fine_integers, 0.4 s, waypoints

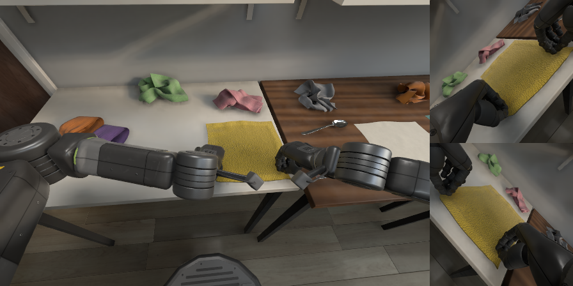R 397 -239 15, 3 1 -100, 97 26 3, 0, tips 14 49 120, 21 54 124, 5 53 123, -13 52 122, -28 54 109. L 402 -36 18, 3 -1 -100, -96 27 -3, 0, tips 16 -39 124, 21 -48 125, 4 -50 125, -13 -47 122, -28 -49 109. Base. Head -5 42. Camera 161 -9 468, 61 -6 -79, -9 -100 1
39706,-23886,1496,19050,24785,418,0,1449,4904,11960,2136,5449,12423,456,5290,12317,-1259,5188,12202,-2781,5361,10918,40186,-3618,1757,-18855,24892,-320,0,1613,-3877,12427,2054,-4750,12469,358,-4988,12539,-1280,-4741,12185,-2766,-4911,10939,0,0,0,-874,7316

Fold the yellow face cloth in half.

39737,-23879,1460,19058,24794,417,0,1538,4599,12431,2135,4773,12477,383,4789,12482,-1252,4691,12188,-2771,4942,10913,40228,-3599,1785,-18867,24884,-305,0,1884,-6897,10983,1917,-3237,11734,458,-4188,12139,-1279,-4730,12184,-2752,-4891,10936,3,24,2,-874,7316
